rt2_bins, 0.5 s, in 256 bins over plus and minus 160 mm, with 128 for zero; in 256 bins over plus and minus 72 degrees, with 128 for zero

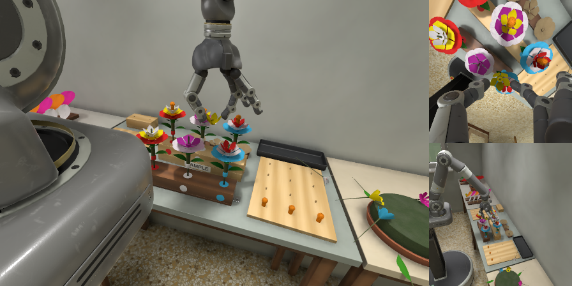R 474 -82 257, 3 -3 -100, 61 -79 5, 42, tips 0 -34 176, 30 116 165, 0 31 178, -30 116 164. Base. Camera -23 -204 451, 85 19 -49, 27 -96 8

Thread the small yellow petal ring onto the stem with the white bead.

0 110 172 107 128 127 135 210 128 128 128 128 128 128 128 128 128 128 128 128 128 128 128
